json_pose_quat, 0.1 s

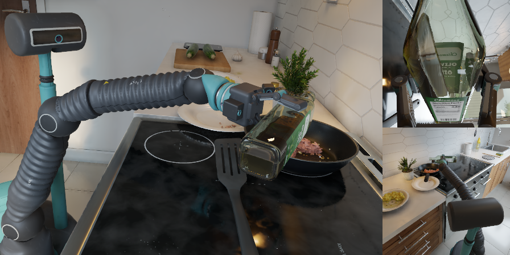R 734 288 1041, 100 1 -2, 2 -9 100, 61. Camera 984 -213 1250, -65 65 -40, 68 73 8
{"arm": {"position": [0.734, 0.288, 1.041], "rotation": [0.470, 0.526, 0.485, 0.518], "gripper": 0.061}}

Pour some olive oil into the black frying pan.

{"arm": {"position": [0.733, 0.289, 1.043], "rotation": [0.488, 0.513, 0.492, 0.507], "gripper": 0.051}}
